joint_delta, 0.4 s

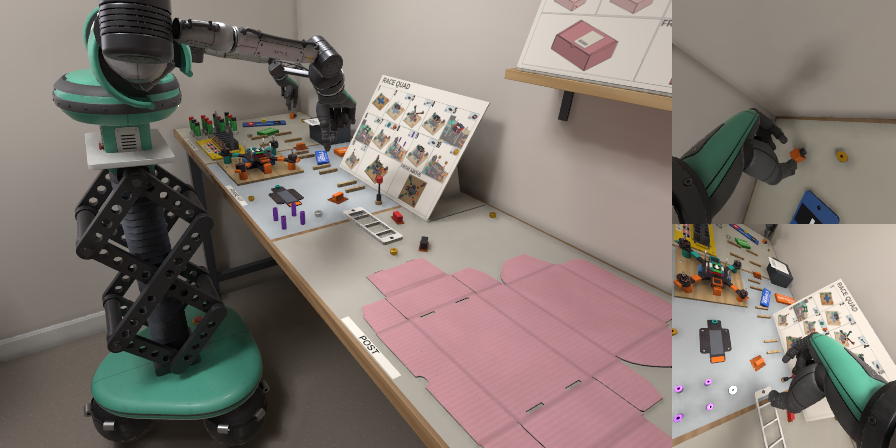R joints 38 110 -42 118 129 -48 -49, 381 -363 186, 1 0 -100, 65 76 1, 32, tips 15 14 124, 15 79 126, 6 43 74, -10 40 66, -22 39 60. L joints 82 47 -91 42 65 -49 49, 654 523 54, 0 -1 -100, -76 -65 1, 17, tips 15 -25 124, 15 -69 126, 6 -44 75, -10 -40 66, -21 -39 60. Torso joints 298. Base. Camera -69 -1243 494, 41 78 -47, 88 -47 -1

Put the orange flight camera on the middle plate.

R500500501500499500501501t500500500i500500500m500500500r500500500l501500500 L492498501496498507502501t500500500i500500499m500500500r500500500l500500500 B500500500
